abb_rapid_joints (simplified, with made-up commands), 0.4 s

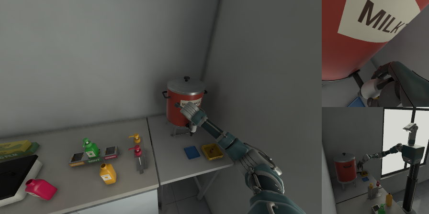R joints 41 48 -34 95 21 -105 84, 568 -377 194, -1 0 -100, 39 -92 0, 38, tips 12 19 124, 24 73 126, 5 71 126, -10 43 56, -22 42 51. Torso joints 846. Base. Camera 138 -30 724, 78 -22 -58, -28 -96 0
MoveAbsJ [40.6,47.8,-34.5,94.9,21.1,-104.7,83.8], v10, fine, tool0;
g_MoveTo 38.2;
Set_thumb [11.8,18.7,124.0];
Set_index [23.8,72.7,125.8];
Set_middle [5.5,71.1,125.9];
Set_ring [-9.8,43.2,56.1];
Set_little [-22.1,42.2,51.0];
Set_torso [846.4];
Set_base [0.0,0.0,0.0];

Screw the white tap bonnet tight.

MoveAbsJ [34.3,57.9,-31.9,100.5,33.1,-82.3,60.3], v150, fine, tool0;
g_MoveTo 51.6;
Set_thumb [14.1,12.9,124.5];
Set_index [23.9,79.7,125.7];
Set_middle [6.4,80.2,125.5];
Set_ring [-9.8,41.2,61.4];
Set_little [-21.1,39.7,56.7];
Set_base [0.1,0.1,0.0];
